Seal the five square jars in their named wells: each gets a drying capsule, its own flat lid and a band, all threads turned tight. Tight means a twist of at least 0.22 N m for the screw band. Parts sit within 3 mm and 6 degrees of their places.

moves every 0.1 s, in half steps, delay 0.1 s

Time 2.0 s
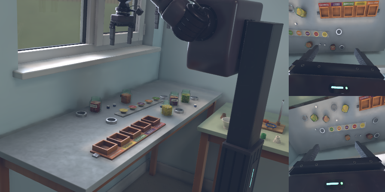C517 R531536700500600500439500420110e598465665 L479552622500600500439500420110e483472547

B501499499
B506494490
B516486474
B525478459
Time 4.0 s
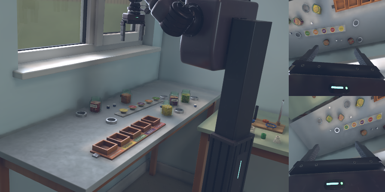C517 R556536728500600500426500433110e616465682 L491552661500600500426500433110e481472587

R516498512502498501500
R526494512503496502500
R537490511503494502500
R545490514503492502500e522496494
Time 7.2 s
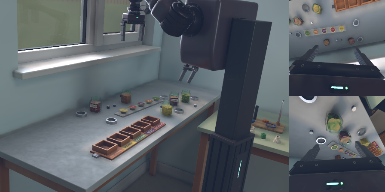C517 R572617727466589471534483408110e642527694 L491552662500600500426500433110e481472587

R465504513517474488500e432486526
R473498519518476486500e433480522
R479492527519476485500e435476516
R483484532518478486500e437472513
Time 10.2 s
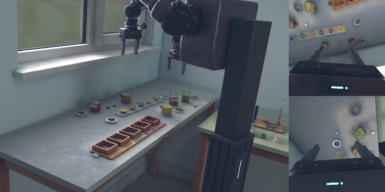C517 R562607747500600500567500426110e615511700 L488576661500600499421499438074e477482590

L477592490501516498500e480558513
L470590487500520500500e476570509
L464588485502524501500
L451584482502534501500
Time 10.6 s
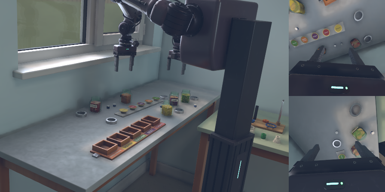C517 R563606747500600500567500426110e615511700 L482594659500600499414500449074e473492591

L437576480502544501500e487546500
L425568476501552498500e483550492
L415564473501558498500e481556485
L413562472503558500500e484560485
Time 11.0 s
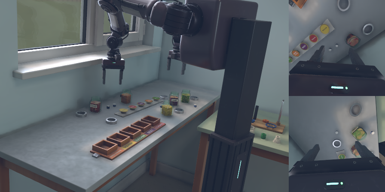C517 R563606747500600500567500426110e615511700 L465613655501600500401501489074e468506589

L421556475502554501500e492558494
L440542479502542501500e496546499
L461526485502528501500e500534500
L484512491
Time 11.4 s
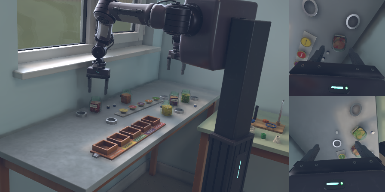C517 R562606747500600500567500426110e615511700 L451623651501600500402501521074e466515586

L498500496499504502500
hold
hold
hold
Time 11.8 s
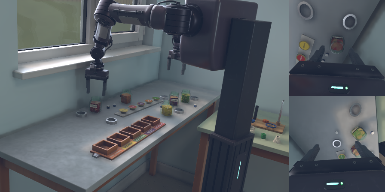C517 R563606748500600500567500426110e615511700 L451623650500600500403500523074e466516587

hold
hold
L501498496
hold
L501498496
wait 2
L502524501501498498500
L502550504
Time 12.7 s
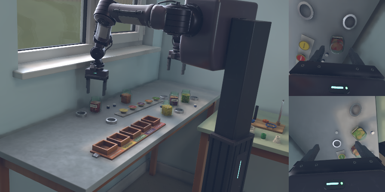C517 R562606747500600500567500426110e615511700 L450624651500600500403500522074e466517587

L502560501
L500554500
L501542496
L504530495
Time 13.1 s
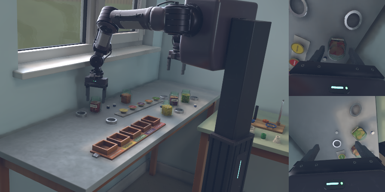C517 R562606748500600500567500426110e615511700 L451637652501600500402501522074e469526591

L501514496
hold
hold
hold
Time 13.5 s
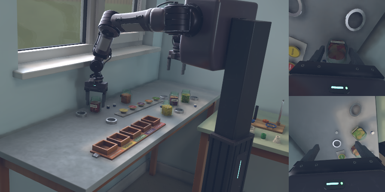C517 R562606748500600500567500426110e615511700 L451640651501600500402501522074e470527592

hold
L501498496500500500471
hold
hold
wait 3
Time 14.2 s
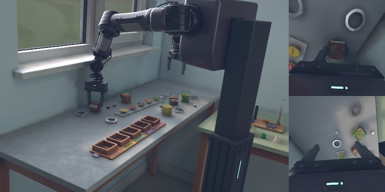C517 R562606747500600500567500426110e615511700 L451640651501600500402501522056e470527592

L502496497
L502484497
L505468494
L523456487502502501500
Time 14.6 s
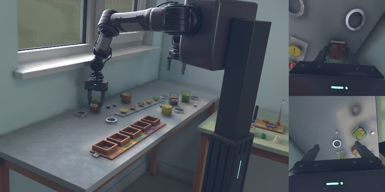C517 R562606748500600500567500426110e615511700 L451636651501600500402501522056e469525590

L547456475500506500500e481462475
L575470464500510500500e482466474
L598486457500512500500
L611494454498514499500
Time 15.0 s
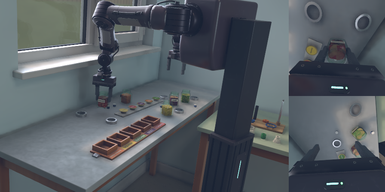C517 R563606747500600500567500426110e615511700 L467630645500600501404500529056e464518582

L611496454498514499500
L611498454500514500500e500504500
L614498453500514500500e504504508
L614496453500514500500e506504515
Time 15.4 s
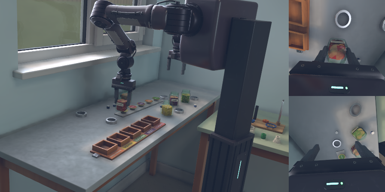C517 R562606747500600500567500426110e615511700 L492630635500600500408499539056e463518581

L612498452500514500500e512510524
L608498454498512499500e515516529
L601498456498512499500e519516535
L577500468500510500500
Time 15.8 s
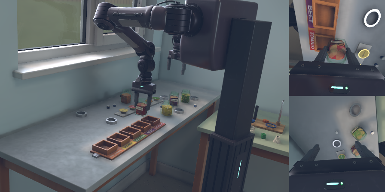C517 R563606747500600500567500426110e615511700 L516629625500600500412500548056e466520587

L550500478500506500500
L524500488
L505498494501502498500
hold
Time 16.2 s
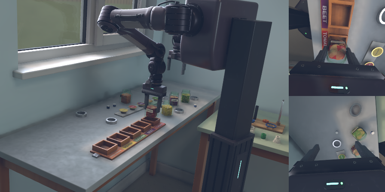C517 R563606748500600500567500426110e615511700 L523630623500600500414500550056e468522590

hold
L500506500
L500516500
L498526499
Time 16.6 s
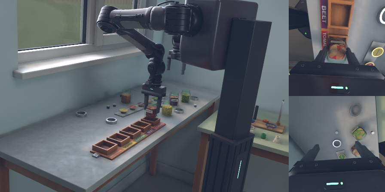C517 R562606747500600500567500426110e615511700 L523631623500600500414500551056e468523590

L500530497
L500526497
L501518496
L500508497
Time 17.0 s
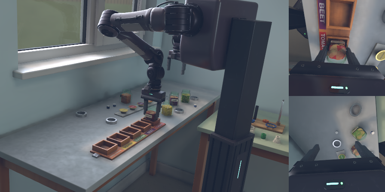C517 R562606747500600500567500426110e615511700 L523637623500600500414500551056e469527590

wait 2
R501498496500500500460 L500500497500500500518
R501498496500500500460
R501498496501500498460
hold
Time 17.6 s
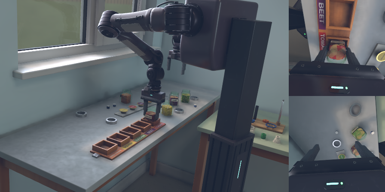C517 R563606747500600500567500426110e615511700 L523638623500600500414500551068e469527590

hold
R500496497500500500460
R500496497500500500460
R501498496500500500460
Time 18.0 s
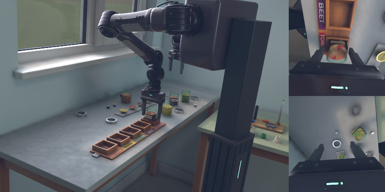C517 R562606747500600500567500426070e615511700 L522638623500600500414500551074e469527590

R501498496500500500465
hold
hold
hold
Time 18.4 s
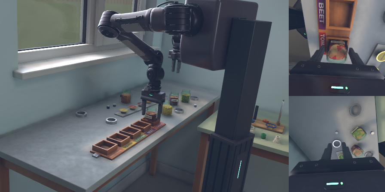C517 R563606747500600500567500426029e615511700 L522638623500600500414500551074e469527590

R501504496 L501492498
R501516496 L501478498
R500536497 L505460506500504500500e501474508
R500556497 L513442520500508500500e504458518
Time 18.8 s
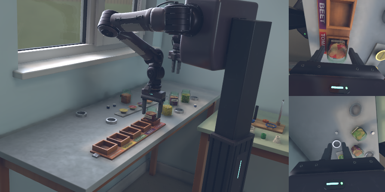C517 R563608747500600500567500426029e614512700 L523636623500600500414500551074e469526590

R502572497 L526442538500516500500
R503576500 L540460563500528500500
R501576498 L551480582500536500500
R500574497 L558492589500538500500
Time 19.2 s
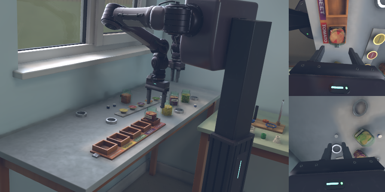C517 R563626748500600500567499426029e608522700 L530624635500600500424500565074e477519602

R501562496 L561498592500540500500e581496572
R501540496e472528491 L558498589500540500500e584494564
R501520496 L549496575502532501500e572496545
L534498551503522500500
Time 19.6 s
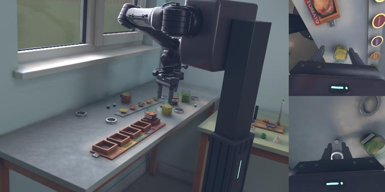C517 R563638748500600500567500426029e604528698 L543623656500600499446501584074e494518615

R500500493501498498500 L518500526501514498500
L507498508
hold
hold
